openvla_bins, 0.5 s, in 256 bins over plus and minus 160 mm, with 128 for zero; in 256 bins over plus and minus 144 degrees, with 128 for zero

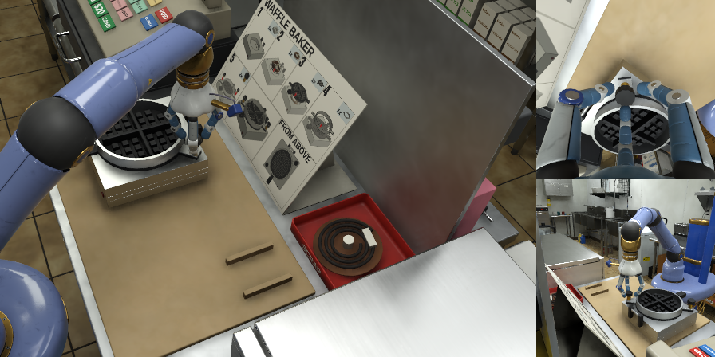R -152 -83 1145, -9 67 74, -82 37 -43, 37, tips 0 -27 147, 23 14 147, -23 13 146. Base. Camera 938, 8 -66 -74

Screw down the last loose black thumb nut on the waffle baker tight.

128 128 128 128 128 128 50 128 132 128 125 125 128 131 126 128 128 128 128
